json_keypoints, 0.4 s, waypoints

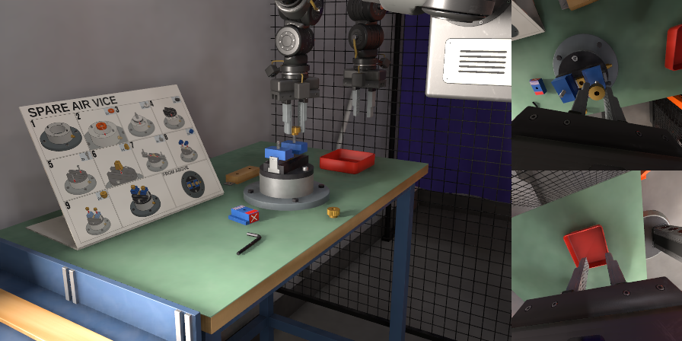R 438 -342 161, 0 0 -100, -99 12 0, 32. L 496 -39 164, 0 0 -100, -53 -84 0, 27. Base. Camera -113 1111 427, 51 -81 -27, -85 -53 -2
{"right": {"points": [437.5, -341.8, 280.9, 463.4, -345.2, 161.0, 411.7, -339.0, 160.9]}, "left": {"points": [496.1, -38.6, 284.4, 483.5, -58.5, 164.4, 508.5, -18.9, 164.3]}, "base": [0.0, 0.0, 0.000]}

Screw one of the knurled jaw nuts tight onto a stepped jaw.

{"right": {"points": [437.6, -341.8, 280.9, 463.3, -345.2, 160.9, 411.5, -339.1, 161.0]}, "left": {"points": [496.5, -39.1, 278.0, 487.4, -53.0, 158.0, 505.1, -25.0, 158.0]}, "base": [-0.2, 0.0, 0.000]}
